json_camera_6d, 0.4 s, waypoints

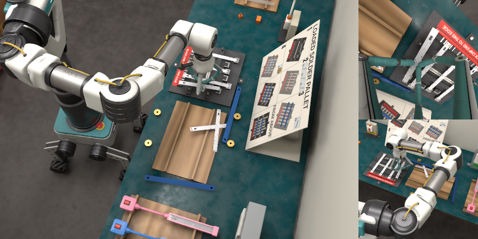R 88 -126 1439, 3 46 89, 22 -87 45, 7, tips 0 -17 167, 5 4 167, -5 4 167. Base. Camera 1253, -4 -46 -89
{"arm": {"position": [0.088, -0.126, 1.439], "rotation": [-0.975, -0.180, 0.128, 0.218, -0.868, 0.446], "gripper": 0.007, "thumb": [0.000, -0.017, 0.167], "index": [0.005, 0.004, 0.167], "middle": [-0.005, 0.004, 0.167]}, "base": [0.000, 0.000, 0.000]}

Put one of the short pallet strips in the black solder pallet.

{"arm": {"position": [0.092, -0.131, 1.460], "rotation": [-0.942, -0.277, 0.191, 0.333, -0.843, 0.421], "gripper": 0.000, "thumb": [0.000, -0.013, 0.166], "index": [0.001, 0.001, 0.165], "middle": [-0.002, 0.001, 0.165]}, "base": [0.000, 0.000, 0.000]}
